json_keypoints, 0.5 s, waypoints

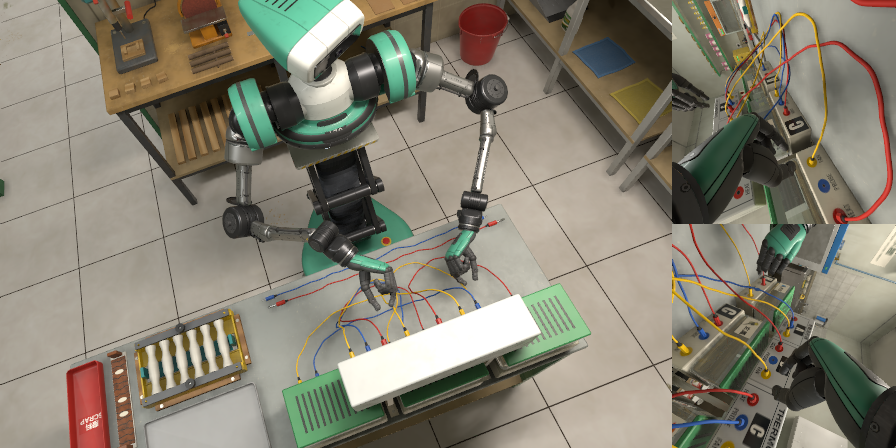R 604 -55 277, 91 -11 -41, 9 99 -6, 9, tips 15 30 125, 15 64 125, 6 44 74, -10 40 66, -22 39 59. L 573 210 100, 89 8 -44, -7 100 4, 9, tips 15 -30 124, 15 -63 125, 7 -44 74, -10 -40 67, -22 -39 59. Base. Camera 927 -148 1370, -46 4 -88, 33 94 -12
{"right": {"points": [495.3, -42.4, 325.4, 602.8, -70.0, 277.5, 605.6, -41.0, 275.8], "thumb": [15.0, 29.7, 124.5], "index": [15.4, 64.0, 125.2], "middle": [6.4, 43.7, 73.9], "ring": [-9.5, 39.8, 65.8], "little": [-21.7, 39.2, 59.4]}, "left": {"points": [465.8, 201.1, 153.0, 572.2, 224.7, 100.8, 574.1, 196.2, 99.7], "thumb": [14.7, -29.9, 124.3], "index": [15.2, -63.3, 125.1], "middle": [6.6, -43.7, 73.9], "ring": [-9.9, -40.2, 66.5], "little": [-21.5, -38.8, 59.4]}, "base": [0.0, 0.0, 0.000]}

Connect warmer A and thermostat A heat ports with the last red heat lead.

{"right": {"points": [464.8, -154.2, 311.1, 543.7, -228.5, 257.7, 560.4, -204.9, 257.3], "thumb": [15.6, 30.0, 123.8], "index": [15.0, 63.2, 125.7], "middle": [6.4, 43.8, 73.2], "ring": [-9.6, 40.4, 65.4], "little": [-21.6, 39.2, 59.5]}, "left": {"points": [396.5, 188.7, 190.2, 468.3, 249.8, 114.6, 483.2, 225.4, 114.4], "thumb": [14.7, -30.3, 124.4], "index": [14.8, -63.3, 125.1], "middle": [6.6, -43.7, 73.6], "little": [-21.3, -39.0, 59.3]}, "base": [0.0, 0.1, 0.000]}
